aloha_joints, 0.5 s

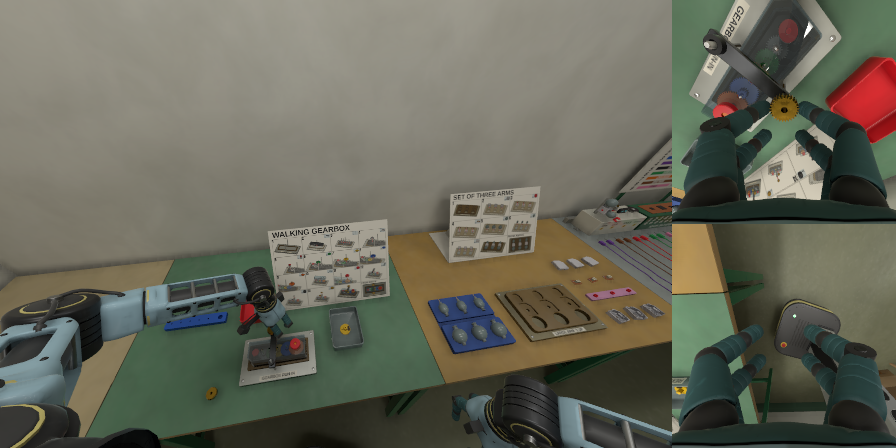R joints 52 76 -100 133 -132 65 49, 261 -255 128, -1 0 -100, -95 -32 0, 41, tips 19 -29 131, 19 28 131, -19 28 131, -19 -29 131. L joints 45 57 -79 101 -121 66 109, 413 258 95, 4 -2 -100, 48 88 0, 27, tips 18 21 131, 19 -22 131, -19 -22 131, -19 21 131. Torso joints 831. Base. Camera 136 16 780, 74 15 -66, 20 -98 0
[0.789, 0.995, -1.387, 1.763, -2.113, 1.146, 1.907, 0.24, 0.018, 0.021, 0.131, 0.019, -0.022, 0.131, -0.019, -0.022, 0.131, -0.019, 0.021, 0.131, 0.911, 1.320, -1.754, 2.320, -2.304, 1.127, 0.863, 0.37, 0.019, -0.029, 0.131, 0.019, 0.028, 0.131, -0.019, 0.028, 0.131, -0.019, -0.029, 0.131, 0.831, 0.000, 0.000, 0.000]

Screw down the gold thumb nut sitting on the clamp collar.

[0.706, 0.996, -1.282, 1.759, -2.169, 1.197, 2.647, 0.07, 0.018, -0.003, 0.120, 0.019, 0.014, 0.114, -0.019, 0.013, 0.114, -0.019, -0.014, 0.114, 0.911, 1.320, -1.754, 2.320, -2.303, 1.128, 0.862, 0.37, 0.019, -0.029, 0.131, 0.019, 0.029, 0.131, -0.019, 0.029, 0.131, -0.019, -0.029, 0.131, 0.831, 0.000, 0.000, 0.000]
